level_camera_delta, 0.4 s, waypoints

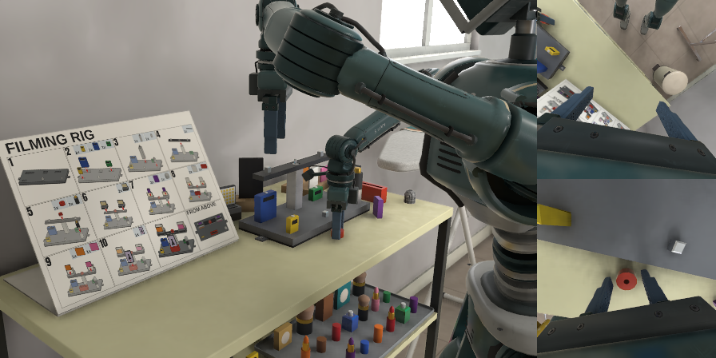R 180 518 1287, 0 100 -1, 25 0 97, 50. L 15 211 946, 0 100 0, -14 0 -99, 110. Base. Camera 534, 0 29 96, 100 -1 0

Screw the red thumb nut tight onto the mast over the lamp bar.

R500500500500500500474 B500500500
